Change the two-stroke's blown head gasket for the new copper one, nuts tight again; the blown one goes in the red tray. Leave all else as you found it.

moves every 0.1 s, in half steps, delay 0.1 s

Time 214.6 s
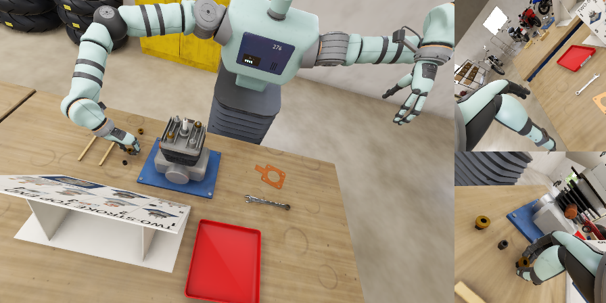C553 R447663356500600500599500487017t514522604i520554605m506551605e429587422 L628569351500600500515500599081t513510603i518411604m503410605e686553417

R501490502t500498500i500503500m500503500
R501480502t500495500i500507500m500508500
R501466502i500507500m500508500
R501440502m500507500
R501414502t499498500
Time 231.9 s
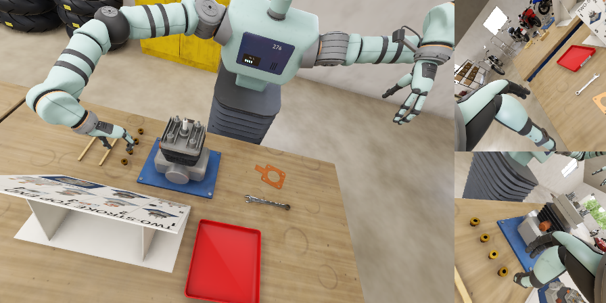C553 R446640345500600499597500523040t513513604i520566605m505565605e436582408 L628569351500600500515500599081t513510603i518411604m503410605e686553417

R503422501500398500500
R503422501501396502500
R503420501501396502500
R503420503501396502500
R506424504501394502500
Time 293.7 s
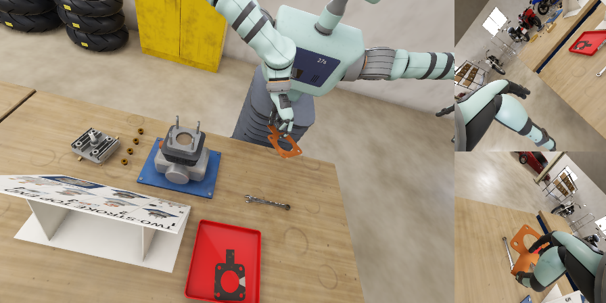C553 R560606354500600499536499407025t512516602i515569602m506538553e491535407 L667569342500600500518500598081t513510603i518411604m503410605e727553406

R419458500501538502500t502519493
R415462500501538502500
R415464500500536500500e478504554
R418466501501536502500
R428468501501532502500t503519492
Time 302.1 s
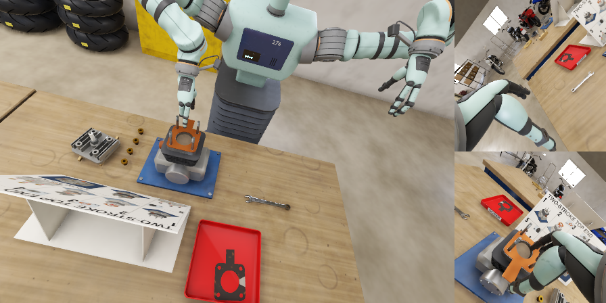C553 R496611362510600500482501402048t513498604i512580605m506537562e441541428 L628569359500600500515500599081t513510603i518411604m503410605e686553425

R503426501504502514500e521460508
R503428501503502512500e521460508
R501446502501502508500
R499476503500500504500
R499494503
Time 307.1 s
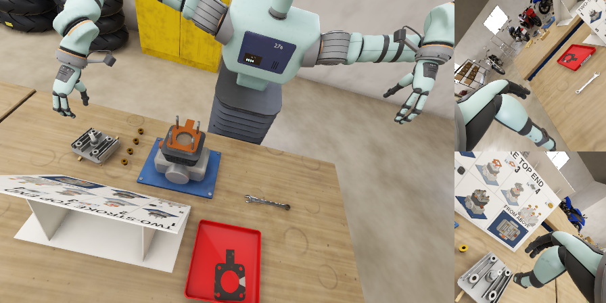C553 R419624358500600500464500407040t513513605i520566606m505565605e429557451 L629569352500600500514500599081t513510603i518411604m503410605e687552419

R503570501500504500500
R501550502
R501528502
hold
hold
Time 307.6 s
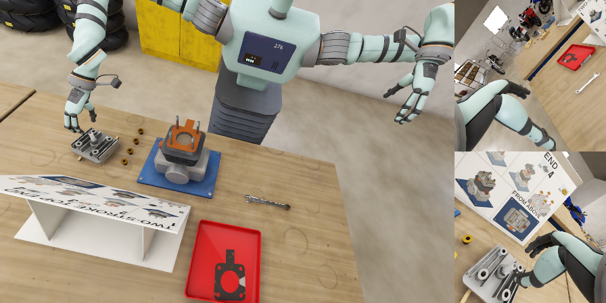C553 R420637358500600500462500407040t513513605i520566606m505565605e429557445 L629569352500600500514500599081t513510603i518411604m503410605e687552419

R501496502
R501498502
R501500502
R503510501e498508495
R503524501e496516486
R500544500
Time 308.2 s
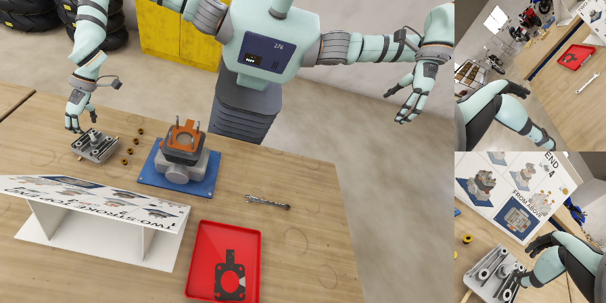C553 R420638358500600500462500408040t513513605i520566606m505565605e429558445 L629569352500600500514500599081t513510603i518411604m503410605e687552419

R500556500
R501554502
R501546502
R503536501
R501526502
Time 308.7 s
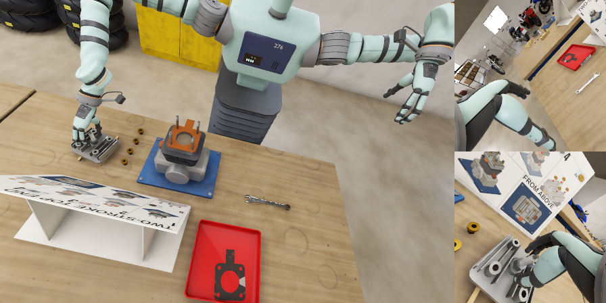C553 R420653358500600500462500408040t513513605i520566606m505565605e428562438 L629569352500600500514500599081t513510603i518411604m503410605e687552419

R501520502
R501516502
hold
hold
R501496502
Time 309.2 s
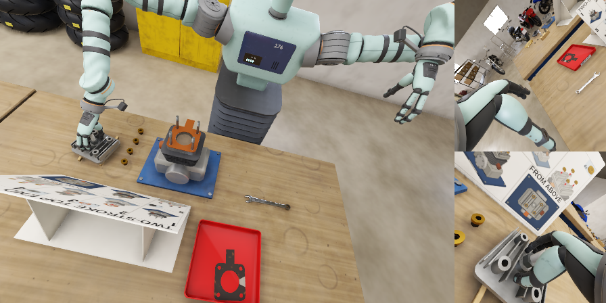C553 R420658358500600500462500408040t513513605i520566606m505565605e428565435 L629569352500600500514500599081t513510603i518411604m503410605e687552419

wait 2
Rt500501500i500498500m500499500
R503498501t500505500i500494500m500495500
hold
Rt500505500i500494500m500495500
Rt500505500i500494500m500495500
Rt500504500i500494500m500495500
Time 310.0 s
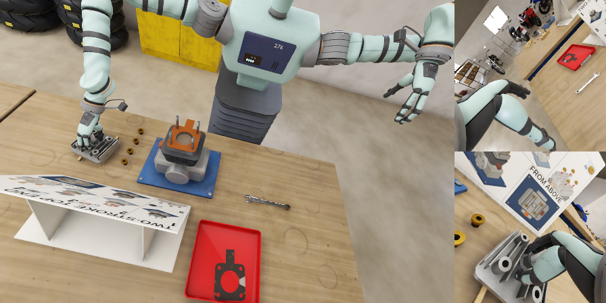C553 R420659358500600500462500408029t513518605i520559606m505560605e428565435 L629569352500600500514500599081t513510603i518411604m503410605e687552419

Rt500505500i500498500m500495500
Rt500504499i499496499m500498499
Rt501515496i499491497m500494497
Rt502524492i498486495m499489495
Rt502526490i498485495m499488495
Rt502526490i498484495m499487495
R501494502
hold
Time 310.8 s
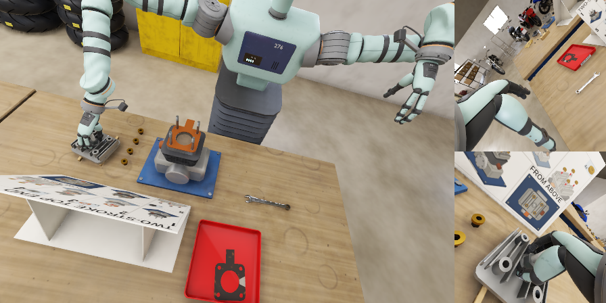C553 R420659358500600500462500408022t514522604i521556605m504556605e428566435 L629569352500600500514500599081t513510603i518411604m503410605e687552419

R501490502
R501484502
R503474501
R503468501
R503462503
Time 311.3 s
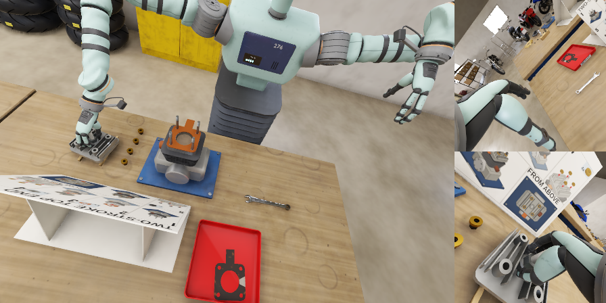C553 R420656358500600500462500408021t513521604i521555605m504556605e428564436 L629569352500600500514500599081t513510603i518411604m503410605e687552419

R503454503
R503434501500498500500
R501414502500496500500
R501400502500494500500
R503392503500494500500
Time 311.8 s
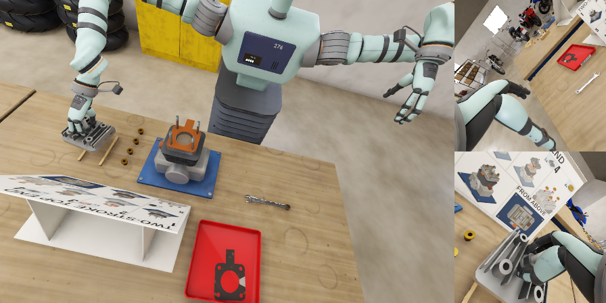C553 R419640358500600500464500407021t513521604i521555605m504556605e428559443 L629569352500600500514500599081t513510603i518411604m503410605e687552419

R505388502500496500500
R507388501500496500500
R516390497500494500500
R529394496500492500500
R546402495501492502500
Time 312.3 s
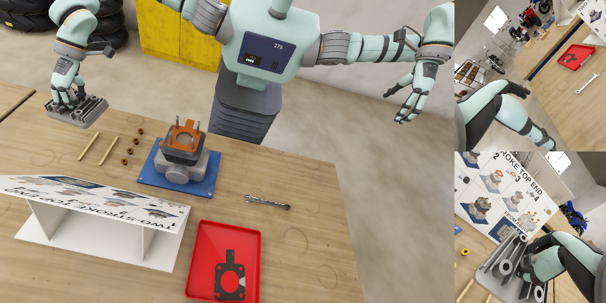C553 R423608357500600500470500405021t512521604i521555605m504556605e429556454 L629569352500600500514500599081t513510603i518411604m503410605e687552419

R563414494500494500500
R581432491500494500500
R593450488500494500500
R599468487500494500500
R604482487500494500500e507478462
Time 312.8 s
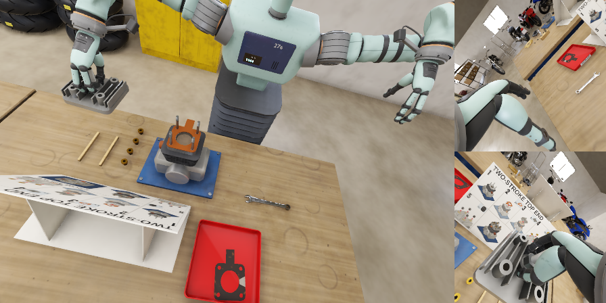C553 R442594355500600500475500403021t512521604i521555605m504556605e430554451 L629569352500600500514500599081t513510603i518411604m503410605e687552419

R606488488500492500500e510474454
R604490489500494500500e512474449
R603494490500494500500e516474443
R602494488499494498500e523472438
R602494488499494498500
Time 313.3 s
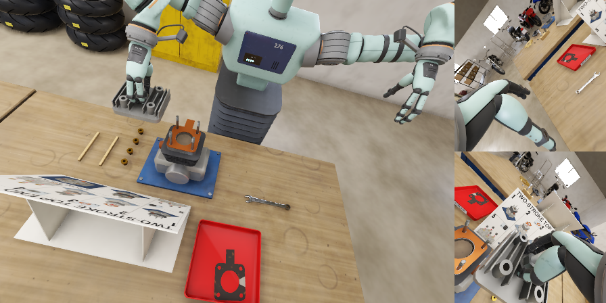C553 R471593351499600500480500402021t512521604i521555605m504556605e433548438 L629569352500600500514500599081t513510603i518411604m503410605e687552419

R600494489500494500500t504526491i496485495m501488495
R587496490500494500500
R569502494
R541518499499498498500
R516532502
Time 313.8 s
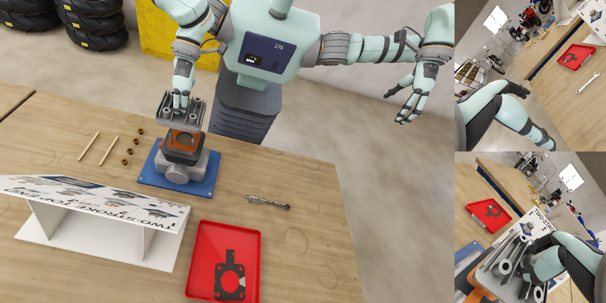C553 R494595348499600500485500401022t513521604i520555606m506556605e441541421 L630569352500600500514500599081t513510603i518411604m503410605e687552419

R503534501
R499526503
R499510503
R499498503
hold
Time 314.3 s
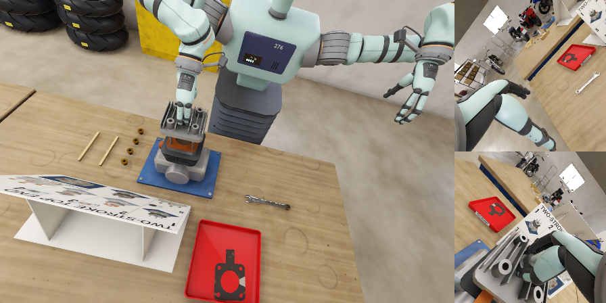C553 R495603348500600500485500401022t513521604i520555606m506556605e441544418 L629569352500600500514500599081t513510603i518411604m503410605e687552419

hold
R502496504499504498500
R502500504498508496500
R501502502
R501500502
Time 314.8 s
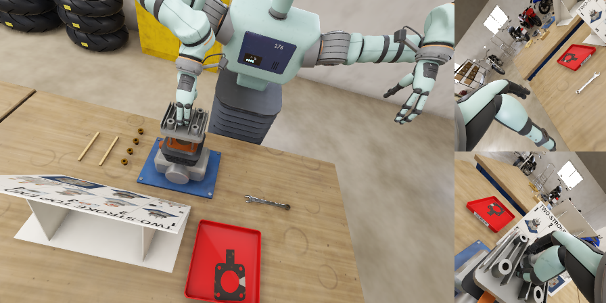C553 R496604348502600500481500402022t513521604i520555606m506556605e441544417 L629569352500600500514500599081t513510603i518411604m503410605e687552419

R500500504500502500500
R500502504
R501502502
R501500502
R499500503
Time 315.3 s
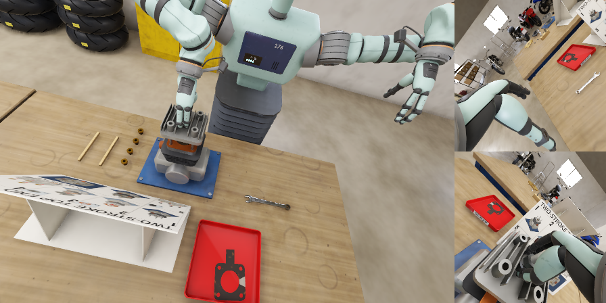C553 R496606348502600500481500402022t513521604i520555606m506556605e441545417 L629569352500600500514500599081t513510603i518411604m503410605e687552419

R500500504e502496499
Re504496498
hold
hold
hold
R499494503
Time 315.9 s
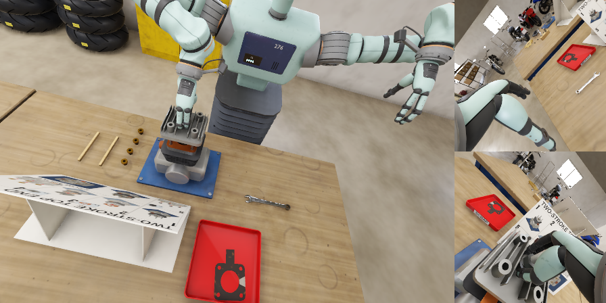C553 R496607348502600500481500402022t513521604i520555606m506556605e442544416 L629569352500600500514500599081t513510603i518411604m503410605e687552419

hold
R501500502
R501506502
R499512503
R500518504
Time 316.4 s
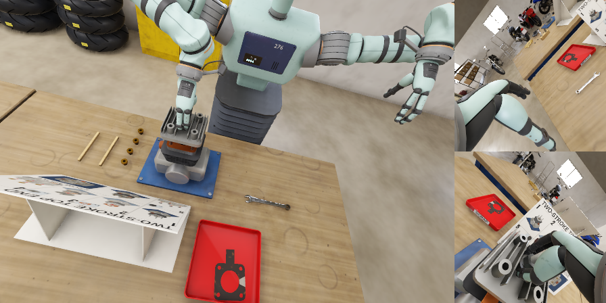C553 R496608348502600500481500402022t513521604i520555606m506556605e442545416 L629569352500600500514500599081t513510603i518411604m503410605e687552419

R502518504
R502518504
R499518503
R499514503
R501510502
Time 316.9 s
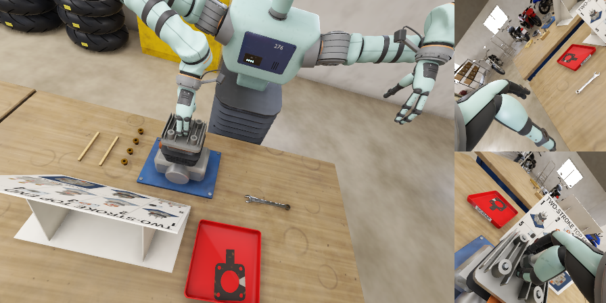C553 R496615348502600500481500402022t513521604i520555606m506556605e441548414 L629569352500600500514500599081t513510603i518411604m503410605e687552419

R501506502
R499502503
R500498504
R500496504
hold
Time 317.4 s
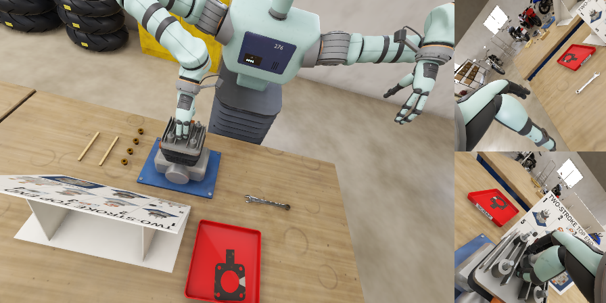C553 R496618348502600500481500402022t513521604i520555606m506556605e441549413 L629569352500600500514500599081t513510603i518411604m503410605e687552419

hold
R501498502t502514496i499492498m499494498
R501498502498502501500t501500500i500499500m500499500
Rt500499500i500501500m500501500
R499496503500502500500t500499500i500502500m501502500
R499494503t500499500i500502500m500502500
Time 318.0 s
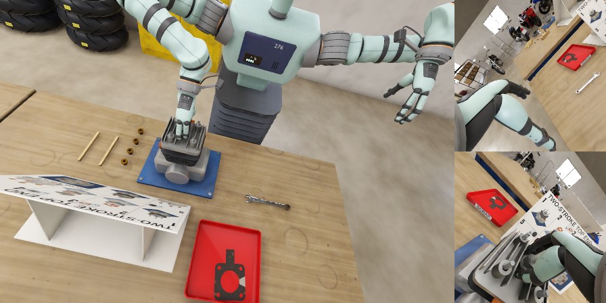C553 R496618348501600499480499402025t513519605i520556606m506558605e442549412 L629569352500600500514500599081t513510603i518411604m503410605e687552419

R499490503500502500500t500498500i500503500m500503500
R499482503t500496500i500505500m500504500
R501474502500502500500t500498500m500502500
R501464502500504500500
R499452503t500501500i500500499
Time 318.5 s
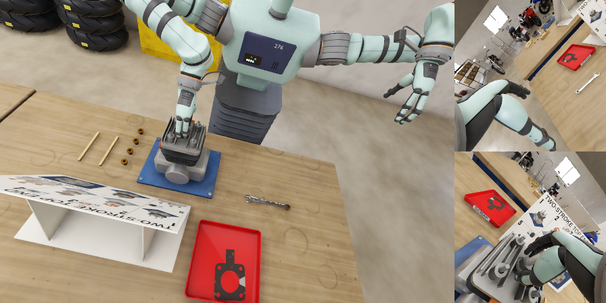C553 R496613348501600499477499403033t513516605i520562606m506562605e442547414 L629569352500600500514500599081t513510603i518411604m503410605e687552419

R499444503500502500500
R499444503500502500500
R501454502
R500466504501502502500e509480505
R492476508502514504500
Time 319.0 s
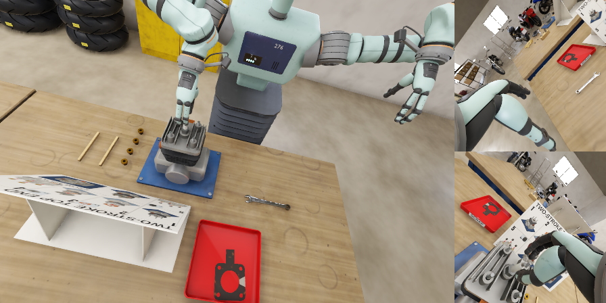C553 R496601348501600499476500403032t513517605i520561605m506561605e442543417 L629569352500600500514500599081t513510603i518411604m503410605e687552419

R484484514501526502500
R471492524500546500500
R458496534500568500500
R449498542500584500500
R443498545501596502500
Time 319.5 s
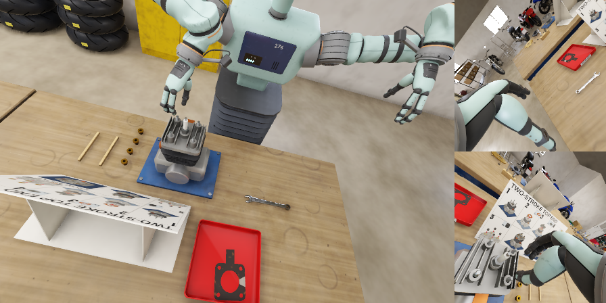C553 R488598354501600499437500423032t513517605i520561605m506561605e444539418 L629569352500600500514500599081t513510603i518411604m503410605e687552419

R440498546501602502500
R438498549501604502500
R438498549501604502500
R438498549503604501500
R438500549502602499500
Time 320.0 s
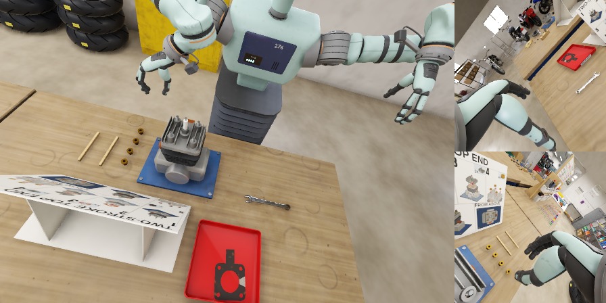C553 R471598367501600499400501509032t513517605i520561605m506561605e446536418 L630569352500600500514500599081t513510603i518411604m503410605e687552419

R440504548501602502500
R445510544503604501500
R452516539502604499500
R460526533501602502500
R467536525501602502500
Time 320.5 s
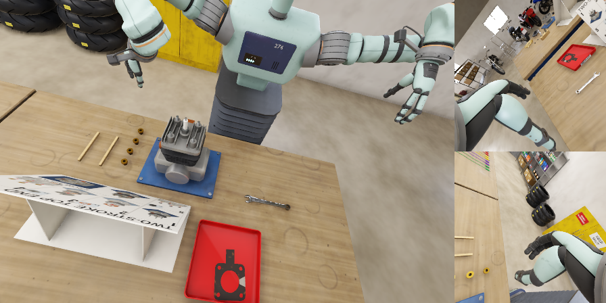C553 R456602378501600499454501589032t513517605i520561605m506561605e440542422 L629569352500600500514500599081t513510603i518411604m503410605e687552419

R474544520500602500500
R481552517500600500500
R490560511500600500500
R494568507499602498500
R497572503497602499500e482530539
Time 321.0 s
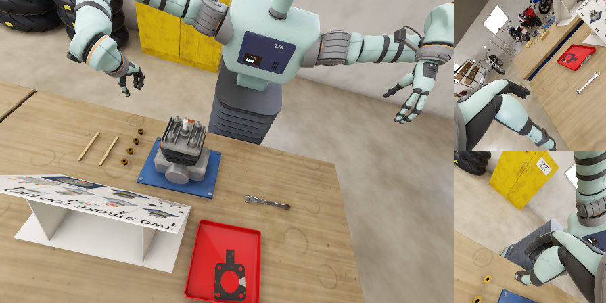C553 R451617382500600500548500588032t513517605i520561605m506561605e432556428 L629569352500600500514500599081t513510603i518411604m503410605e687552419

R501572502498602501500
R503572501497602499500
R503574501497598499500
R501574502497584499500
R501576502496566500500
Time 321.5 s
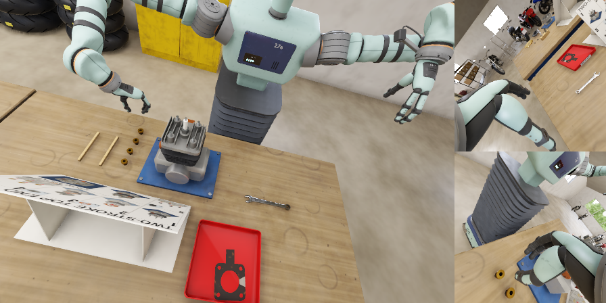C553 R451638382500600501599500511032t513517605i520561605m506561605e428563440 L629569353500600500514500599081t513510603i518411604m503410605e687552419

R501580502496538500500
R503580501497514499500
R503564501498504501500
R503544501
R503530503e502512484
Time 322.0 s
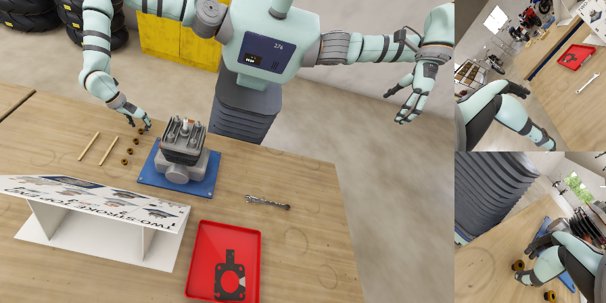C553 R450660381500600500599500485032t513517605i520561605m506561605e427570438 L629569352500600500514500599081t513510603i518411604m503410605e687552419

R502520504e502506484
R501508502
R501500502
hold
hold
hold
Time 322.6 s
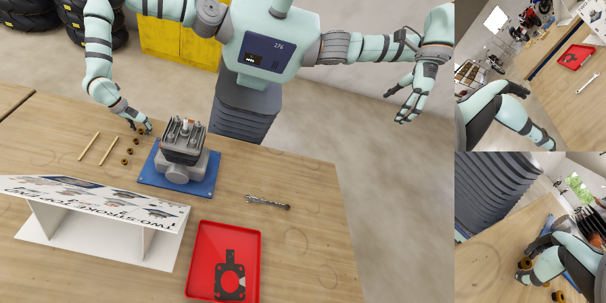C553 R451663382500600500599500485032t513517605i520561605m506561605e427571436 L629569352500600500514500599081t513510603i518411604m503410605e687552419

hold
R503496501
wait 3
R502496499t500506500i500496500m500495500
R501496497
Ri500496500m500495500
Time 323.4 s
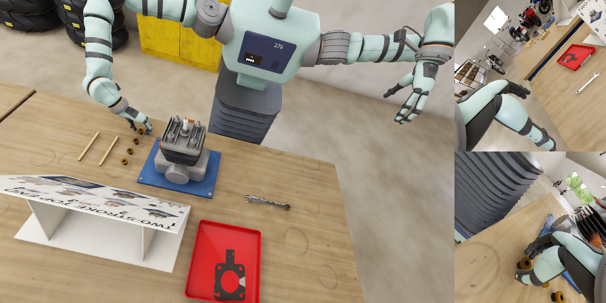C553 R451663381500600500599500485027t513519605i520560605m506559605e427571436 L629569352500600500514500599081t513510603i518411604m503410605e687552419

Rt500505500i500496500m500495500
Rt500504500i500496500m500495500
Rt500504500i500496500m500495500
Rt500501500i500496500
Rt500502499i500501500m500499499
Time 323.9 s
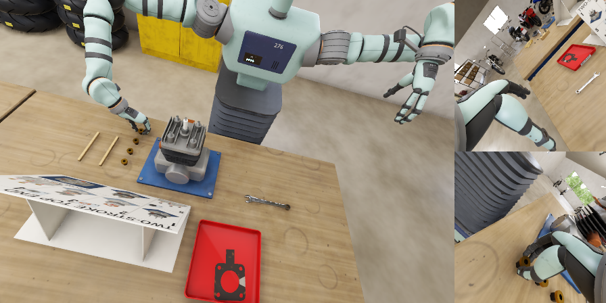C553 R451663381500600500599500485017t513524605i520555605m506553606e427571436 L629569352500600500514500599081t513510603i518411604m503410605e687552419

R501494502t500507498i500499499m499497498
R501492502t500509497
R501486502t500508498i499497499
R501478502
R501474502t500506499m500496499
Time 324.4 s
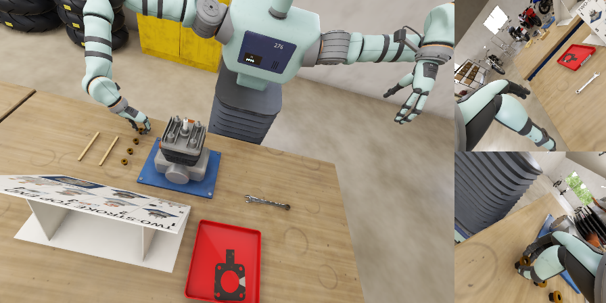C553 R451661381500600500599500485015t513526604i520555605m505553605e427570437 L629569352500600500514500599081t513510603i518411604m503410605e687552419

R501468502
R500446500
R500422500
R503402501
R502388504
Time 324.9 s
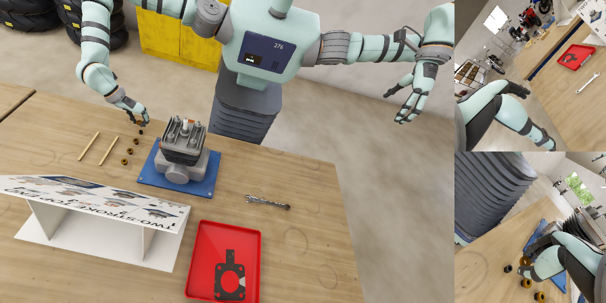C553 R451649381500600499599500485015t513526605i520554605m505552605e427565442 L629569352500600500514500599081t513510603i518411604m503410605e687552419

R501382502
R504382500
R511384495
R522388486
R542400475
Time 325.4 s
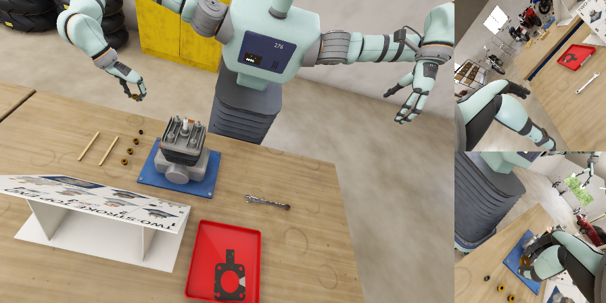C553 R452614380500600499599500485015t513526605i520554605m505552605e429556452 L629569352500600500514500599081t513510603i518411604m503410605e687552419

R562418462
R580444449
R592470442
R596486440e512496418
R591496445e517494420
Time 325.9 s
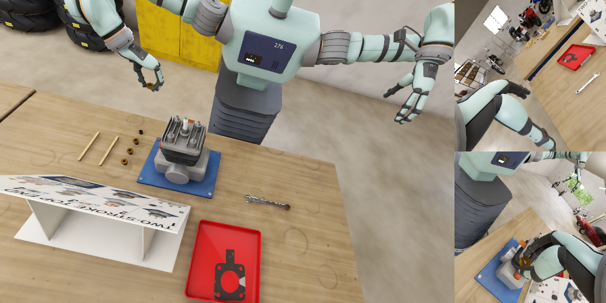C553 R470599369499600500599501485015t513526605i520554605m505552605e429556440 L629569352500600500514500599081t513510603i518411604m503410605e687552419

R577502455
R557508466
R533528481
R513544494
R503540501
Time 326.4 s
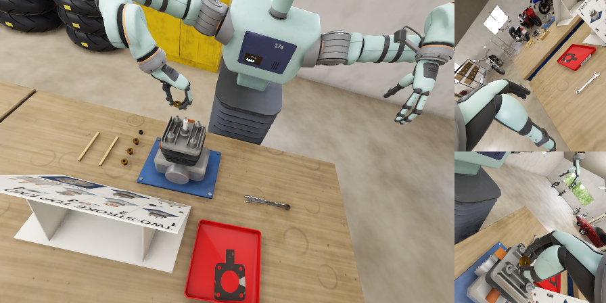C553 R488602358499600500599501485015t513526605i520554605m505552605e433556424 L630569352500600500514500599081t513510603i518411604m503410605e687552419

R499530503
R499514503
R501502502
hold
hold
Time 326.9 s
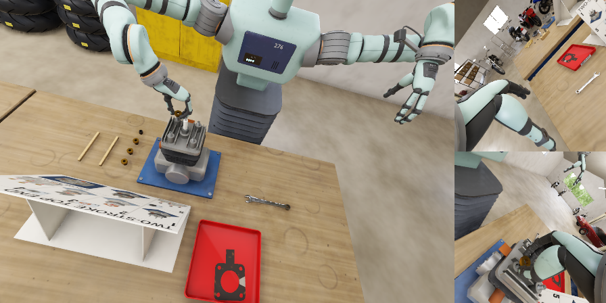C553 R489609357500600500599500485015t513526605i520554605m505552605e433559423 L629569352500600500514500599081t513510603i518411604m503410605e687552419

R498498501
R496500500
R497502499
R500504500
R501508502
